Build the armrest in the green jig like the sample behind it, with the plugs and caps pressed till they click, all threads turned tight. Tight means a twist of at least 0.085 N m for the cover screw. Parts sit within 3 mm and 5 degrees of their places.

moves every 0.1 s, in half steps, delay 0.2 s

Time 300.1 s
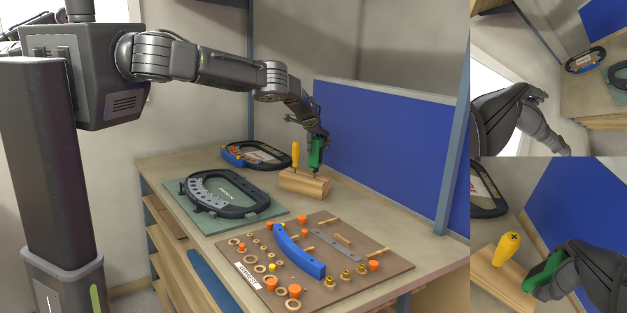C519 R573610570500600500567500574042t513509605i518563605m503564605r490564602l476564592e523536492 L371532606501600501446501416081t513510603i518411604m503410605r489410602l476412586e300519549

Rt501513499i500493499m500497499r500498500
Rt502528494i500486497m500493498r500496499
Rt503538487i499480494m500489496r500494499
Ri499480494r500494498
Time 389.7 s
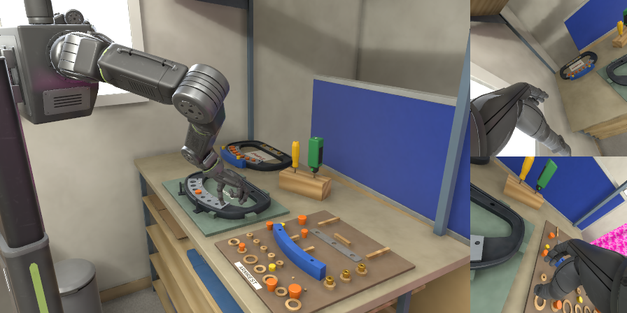C519 R499625495499600500599501512042t512512605i520567605m505567605r491534556l482532550e482532433 L371532633501600500426501433081t513510603i518411604m503410605r489410602l476412586e288519597

R560504384500552498500
R558506384500552500500
R556506382500552500500
R555506380500552500500
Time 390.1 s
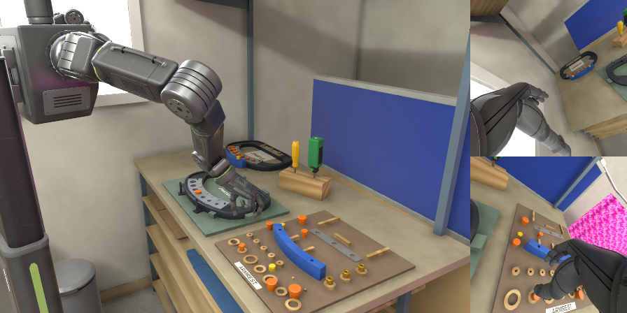C519 R509626478500600500599500484042t512512605i520567605m505567605r491534556l482532550e479530426 L371532633501600500426501433081t513510603i518411604m503410605r489410602l476412586e288519597

R555508376498552500500
R553508372498552500500
R553510368498552498500
R551510366500552498500
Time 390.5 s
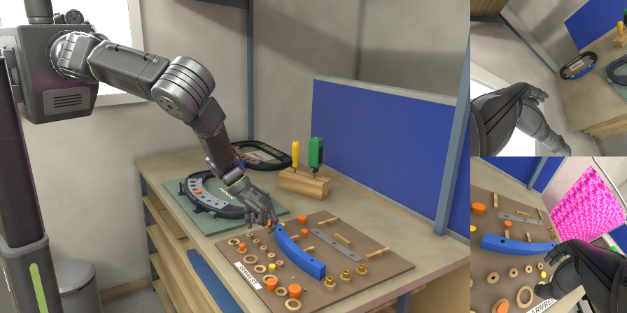C519 R518628460499600500591501457042t512512605i520567605m505567605r491534556l482532550e476528422 L371532633501600500426501433081t513510603i518411604m503410605r489410602l476412586e288519597

R551512364500550498500
R549512370500550500500e502498502
R543516380500546500500
R533524411498540500500
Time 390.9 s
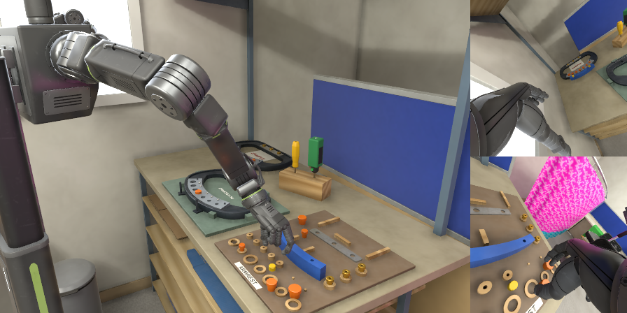C519 R527630437500600501573501432042t512512605i520567605m505567605r491534556l482532550e474527420 L371532633501600500426501433081t513510603i518411604m503410605r489410602l476412586e288519597

R520532441498534498500
R509528470
hold
hold
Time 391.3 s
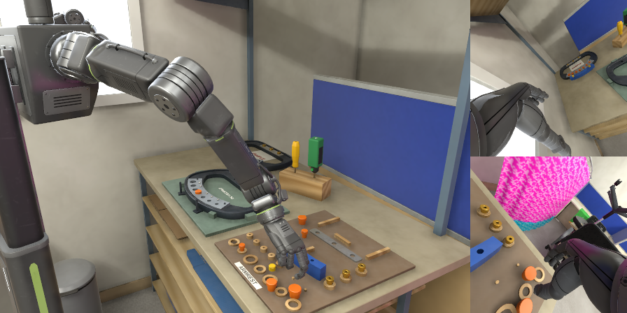C519 R531634425500600500560501420042t512512605i520567605m505567605r491534556l482532550e477530423 L371532633501600500426501433081t513510603i518411604m503410605r489410602l476412586e288519597

R498502498500502500500
R498500498
hold
hold
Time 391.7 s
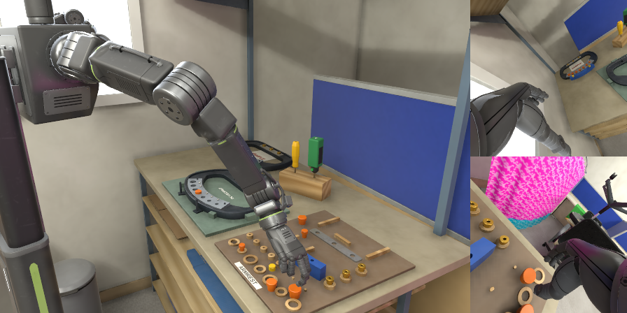C519 R531635425500600500557500418042t512512605i520567605m505567605r491534556l482532550e477531424 L371532633501600500426501433081t513510603i518411604m503410605r489410602l476412586e288519597

R504516504
R508534508
R510544508
R510544508
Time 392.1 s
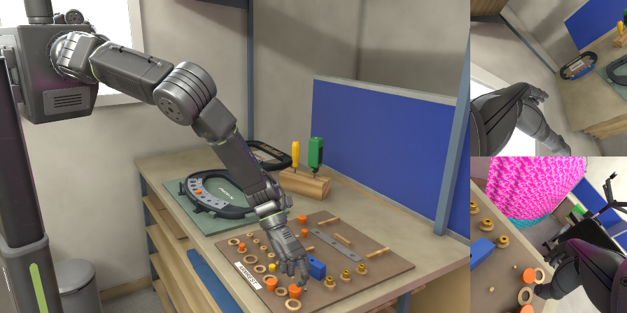C519 R532636425500600500557500418042t512512605i520567605m505567605r491534556l482532550e478533426 L371532633501600500426501433081t513510603i518411604m503410605r489410602l476412586e288519597

R506538504
R502532502
R500522500
hold
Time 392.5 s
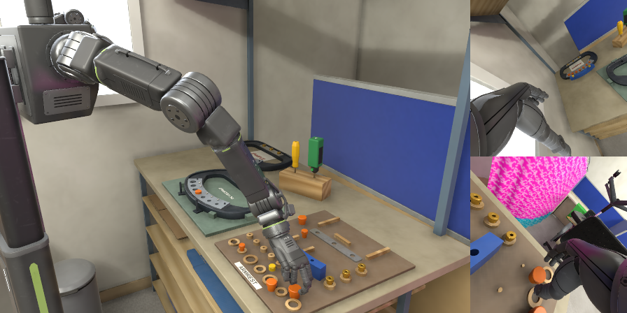C519 R533644426500600500557500418042t512512605i520567605m505567605r491534556l482532550e479538431 L371532633501600500426501433081t513510603i518411604m503410605r489410602l476412586e288519597

hold
hold
hold
Rt500507500i500495500m500495500
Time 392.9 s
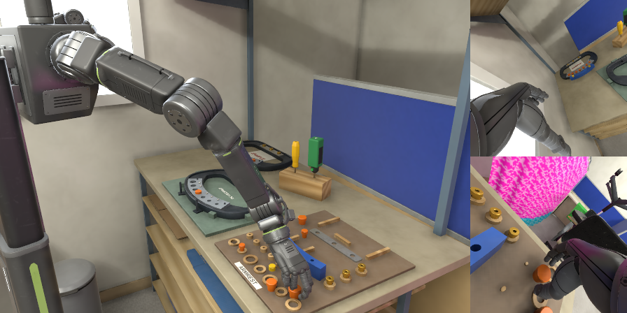C519 R533645426500600500557500418042t512512605i520567605m505567605r491534556l482532550e479539432 L371532633501600500426501433081t513510603i518411604m503410605r489410602l476412586e288519597

hold
Ri500495500m500495500
Rt500505500i500494500m500495500
Rt500505500i500494500m500495500
Ri500494500m500495500
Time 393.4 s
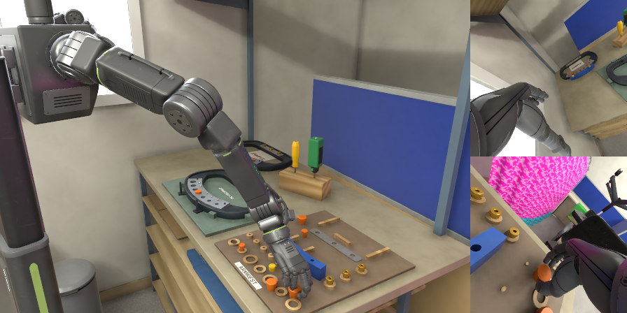C519 R533645426500600500557500418030t513519605i520561606m505561605r491534556l482532550e479539432 L371532633501600500426501433081t513510603i518411604m503410605r489410602l476412586e288519597

Rt500500499i500499500m500495500
Rt500503499i499498499m500499500
Rt501509498i499496499m500498499r500500499
Rt501514497i499494498m500497498r500500497l500500498
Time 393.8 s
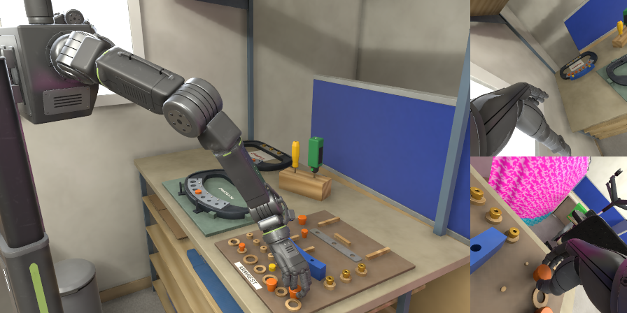C519 R533645426500600500557500418026t512519605i520558606m505557605r491534556l482532550e479539432 L371532633501600500426501433081t513510603i518411604m503410605r489410602l476412586e288519597

Rl501500498
Rt501511498
Rr500500498l501500498
Rr500500498
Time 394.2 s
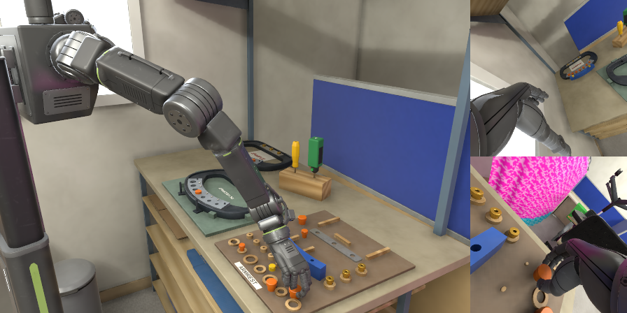C519 R533645426500600500557500418024t512521604i520558605m506558605r492533553l483533548e479539432 L371532633501600500426501433081t513510603i518411604m503410605r489410602l476412586e288519597

hold
Rr500500498l500500498
hold
R498484500
R498458500i499494499m499496499r500500498l500501498
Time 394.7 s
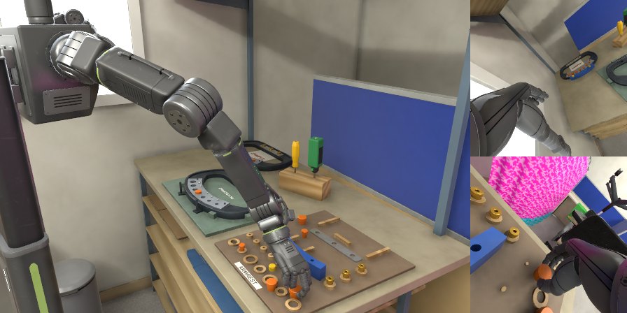C519 R533645426500600500557500418024t512521605i520558605m506558605r492533550l482533545e479539432 L371532633501600500426501433081t513510603i518411604m503410605r489410602l476412586e288519597

R492434512500496500500
R481420535500486500500
R465424567500474500500
R450438598500464500500r500501499l500501499
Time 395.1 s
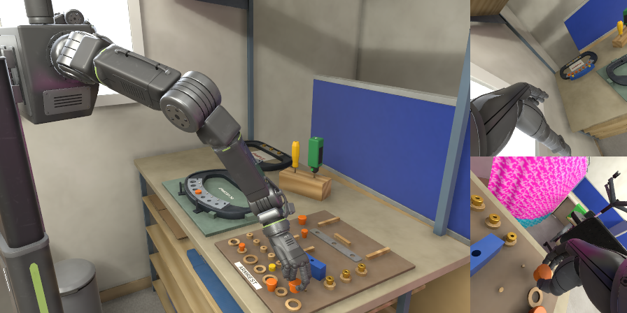C519 R533638428500600500559500419024t512521605i520558605m505558605r492533549l482534544e478533427 L371532633501600500426501433081t513510603i518411604m503410605r489410602l476412586e288519597

R439454622500456500500
R433466634500452500500e500482494
R431472639500450500500
R429476639502450500500r500501499l500501500
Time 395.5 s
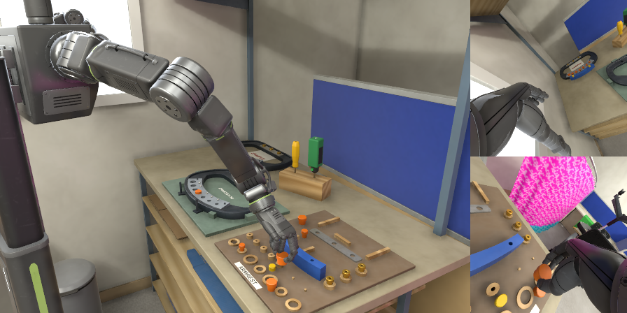C519 R523629447500600499576499435024t512521605i520558605m505558605r492534548l482534543e476528422 L371532633501600500426501433081t513510603i518411604m503410605r489410602l476412586e288519597

R429480639502450500500
R429484639502450500500
R429486639500450500500
R429490639500448502500r499501500e528520555
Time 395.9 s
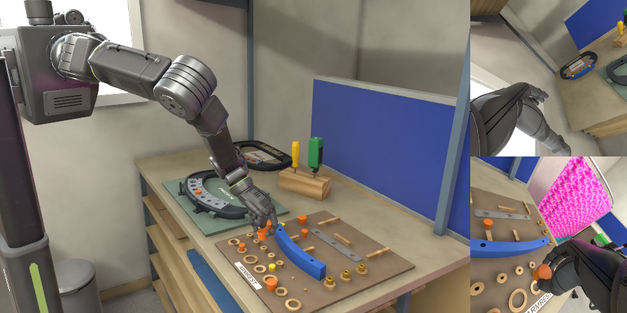C519 R514626465500600499589499455024t512521605i520558605m505558605r492535547l482535543e478529425 L371532633501600500426501433081t513510603i518411604m503410605r489410602l476412586e288520597

R429492639500448502500e530522563
R429494639502448502500e531522573
R429496639502450500500
R429498639502450500500
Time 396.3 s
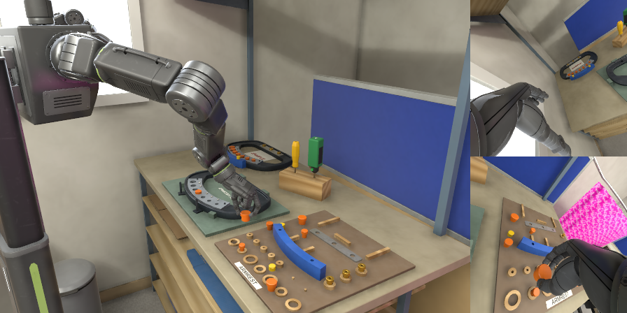C519 R503625487500600499598500480024t512521605i520558605m505558605r491536547l482535543e483532434 L371532633501600500426501433081t513510603i518411604m503410605r489410602l476412586e288519597

R429498639502450500500
R429500639500450500500e520528599
R429500639500448500500e516524605
R429502637500448500500e512522611
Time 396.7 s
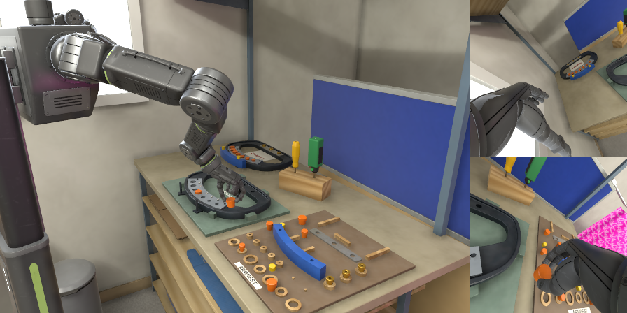C519 R491625512500600499599500510024t512521605i520558605m505558605r491536547l482535543e486537448 L371532633501600500426501433081t513510603i518411604m503410605r489410602l476412586e288520597

R429502637502448502500e506520610
R431504637502450502500e500520610
R431506637500450500500t500510498m501495499e492520616
R429508637496452496500e483520623
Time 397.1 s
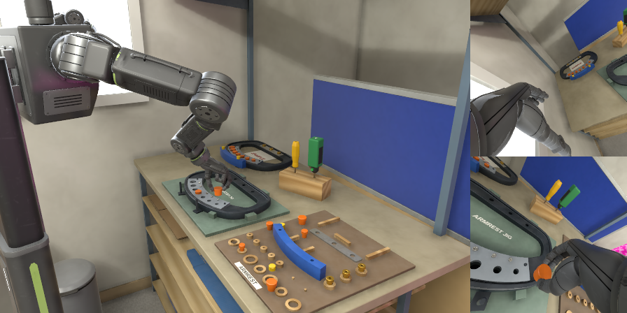C519 R482625530500600499594500534024t512521605i520558605m505558605r491536547l482535543e488540465 L371532633501600500426501433081t513510603i518411604m503410605r489410602l476412586e288520597

R429510639494452494500e473520629
R427510639490454492500e463518635
R429512639488454490500e453516634
R427514639488454488500e441514634
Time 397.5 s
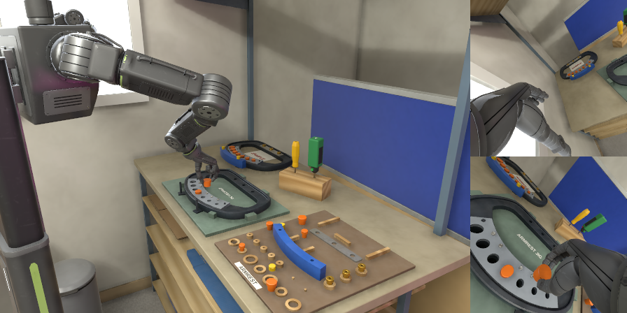C519 R472627552503600496582500557024t512521605i520558605m506558605r491536547l482535543e485544485 L371532633501600500426501433081t513510603i518411604m503410605r489410602l476412586e288519597

R429516633488456488500e433514626
R433520626488456488500e426514617
R444526604490462490500e431522589
R461536573492468492500e440536556
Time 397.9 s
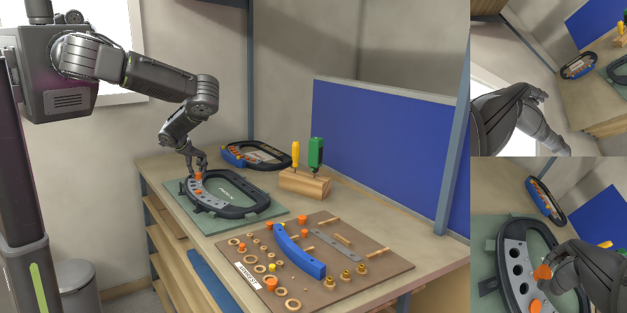C519 R460630575512599490564500576024t512521605i520557605m506558605r491536547l482535543e475546505 L371532633501600500426501433081t513510603i518411604m503410605r489410602l476412586e288519597

R479536539494476494500e459538524
R491528516t502511497
hold
hold
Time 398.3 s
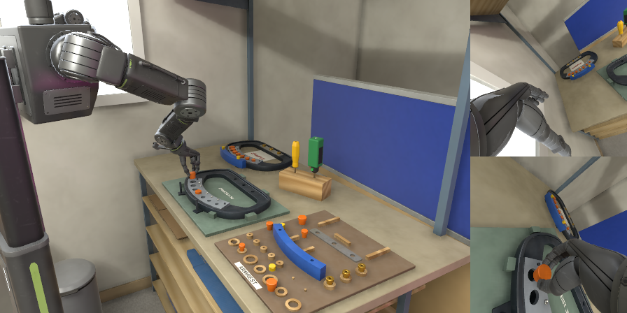C519 R456635583517598488554501584024t512521605i520558605m506558605r491536547l482535543e467550512 L371532633501600500426501433081t513510603i518411604m503410605r489410602l476412586e288519597

hold
R500498498502500500500
hold
R500498496
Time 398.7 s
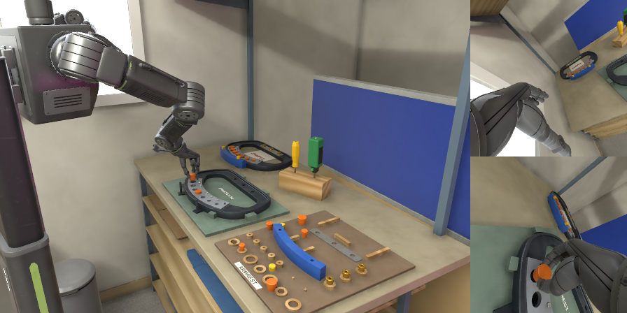C519 R456636583517598489554501584024t512521604i520558605m506558605r491536547l482535543e467551512 L371532633501600500426501433081t513510603i518411604m503410605r489410602l476412586e288519597

hold
R500504496500500498500
R500510496500500496500
R500514496
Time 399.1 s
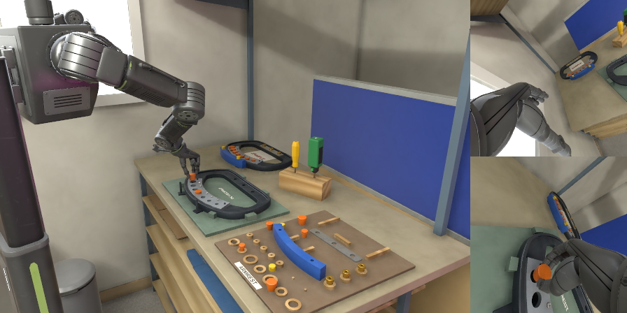C519 R456636583517598489554500584024t512521604i520558605m506558605r491536547l482535543e467551511 L371532633501600500426501433081t513510603i518411604m503410605r489410602l476412586e288519597

R498512498502500496500
R496510498504500502500
R498506498508500508500
R502504496513500519500
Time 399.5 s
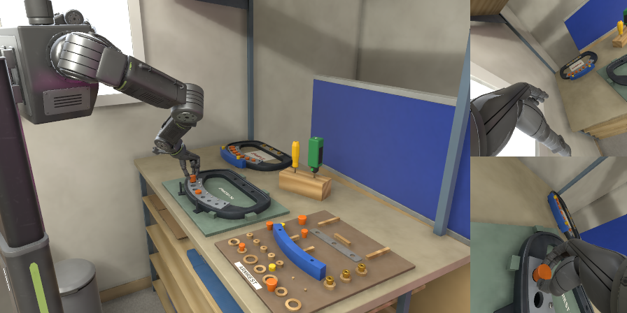C519 R456638583518598490554499584024t512521604i520558605m506558605r491536547l482535543e466553512 L371532633501600500426501433081t513510603i518411604m503410605r489410602l476412586e288519597

R508504492517500527500
R510508490519500527500
R510514490513500521500
R506516492510500512500
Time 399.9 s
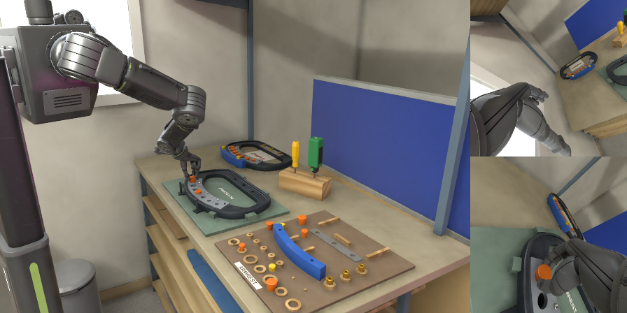C519 R457639582506600498554499584024t512521604i520558605m506558605r491536547l482535543e469554507 L371532633501600500426501433081t513510603i518411604m503410605r489410602l476412586e288519597

R502510496
hold
hold
hold
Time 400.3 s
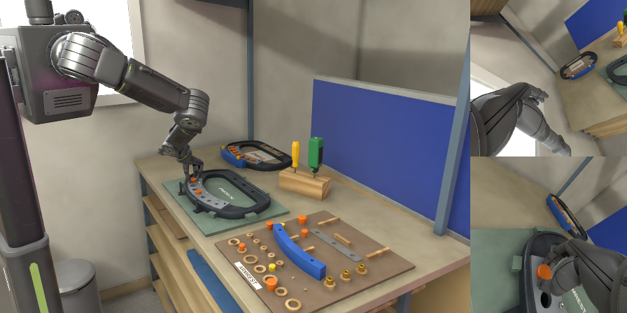C519 R457641582502600501554498584024t512521604i520558605m506558605r491536547l482535543e470556504 L371532633501600500426501433081t513510603i518411604m503410605r489410602l476412586e288519597

hold
Rm499495498
R500500496
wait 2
Rt501505499i500497499m500498499
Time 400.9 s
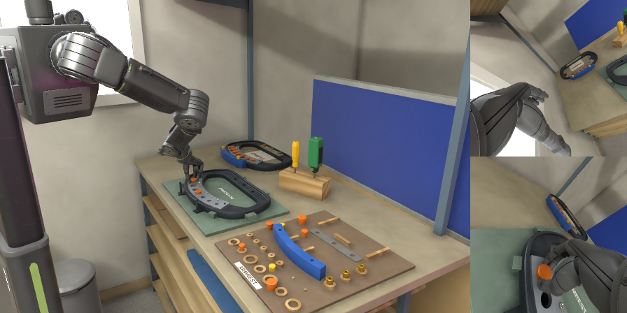C519 R457641582502600501554498584024t512521604i520558605m505558605r491536547l482535543e470556504 L371532633501600500426501433081t513510603i518411604m503410605r489410602l476412586e288519597

Rt499500500i500499500m501500500
Rt500499500i500501500m500501500
Rt500498500i500502500m500502500
Rt500498500i500502500m500502500
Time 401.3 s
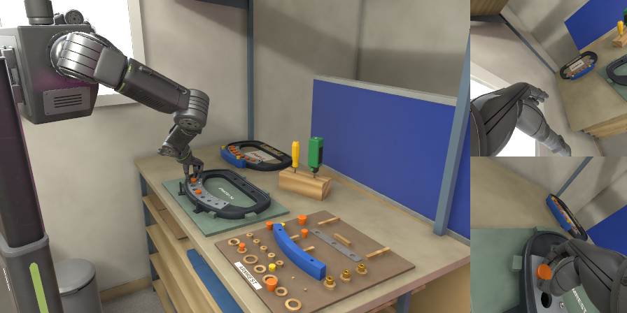C519 R457641582502600501554498584026t512520605i520558606m505559605r491536547l482535543e470556504 L371532633501600500426501433081t513510603i518411604m503410605r489410602l476412586e288519597

Rt500497500i500503500m500503500
Rt500494500i500505500m500504500r500500502l500498502
Rt501494500i500504500r500499503l500499502
Rt501494500r501498504l501498505
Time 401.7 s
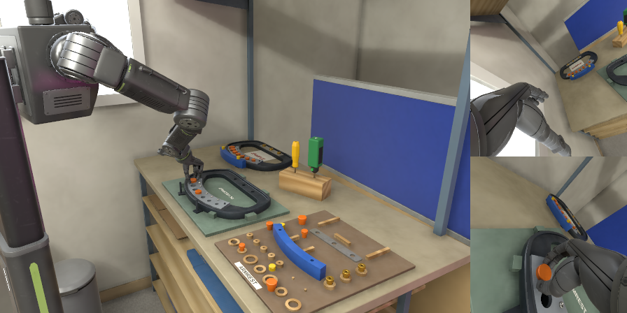C519 R457641582502600501554498584032t512518604i520562606m505562605r491536547l482535543e470556504 L371532633501600500426501433081t513510603i518411604m503410605r489410602l476412586e288519597

Rr500500504l501499502
Rr500500503l501498503
Rt500501500r500500503l500499502
R500492498t500502500
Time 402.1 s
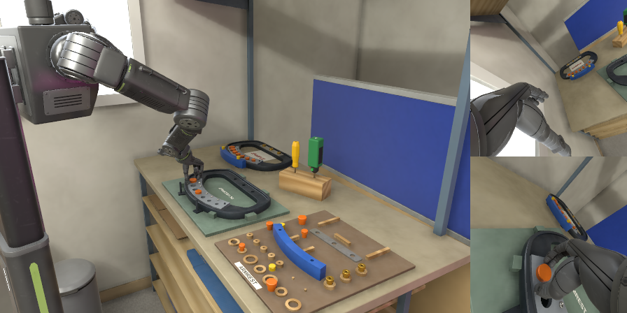C519 R457641582502600501554498584039t513512604i520564606m505564605r492535552l482533547e470556504 L371532633501600500426501433081t513510603i518411604m503410605r489410602l476412586e288519597

R500480498
R500466498r500500502l501500501e514476503
R500454498
R500456498
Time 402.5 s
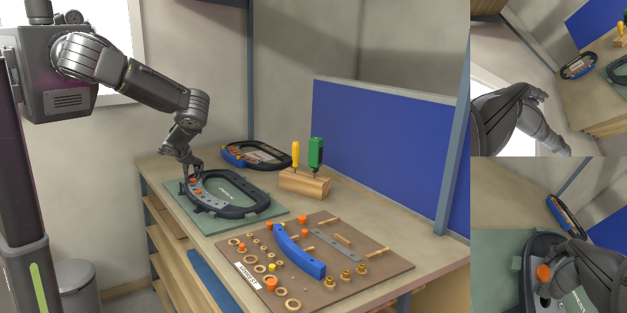C519 R457639582502600501554498584038t513514604i520564606m505564605r492534554l482532549e471554504 L371532633501600500426501433081t513510603i518411604m503410605r489410602l476412586e288519597

Rl500501501
hold
R500494496
hold
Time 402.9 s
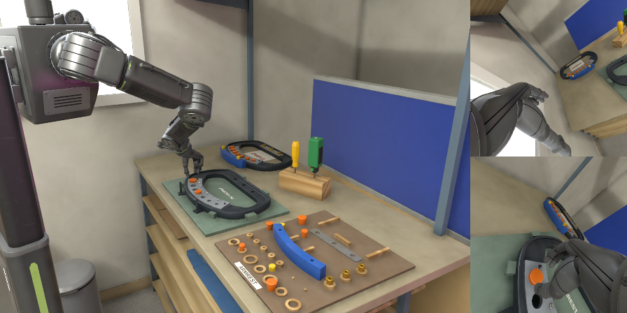C519 R457634582502600501554498584037t513514604i520564606m505564605r492534556l482533550e473551504 L371532633501600500426501433081t513510603i518411604m503410605r489410602l476412586e288519597

hold
hold
R517494481500508500500m500501500
R534492459500520500500
R556488436500532502500e532492451
